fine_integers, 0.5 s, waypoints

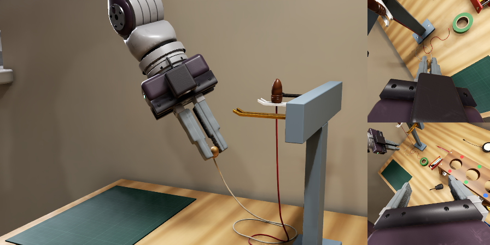R 293 -175 1072, 58 35 -73, 41 -91 -11, 94. L 492 138 930, 49 -27 -83, -87 -26 -42, 12. Base. Camera 474 -495 1085, -3 98 -19, 100 3 -1
29296,-17457,107188,-26594,-5153,-9993,9400,49228,13767,93032,-22531,18431,-8654,1205,0,0,0

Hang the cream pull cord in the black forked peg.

29283,-17453,107192,-26605,-5152,-9988,9400,50523,15393,99174,-25925,12755,-14170,37,-8,0,2
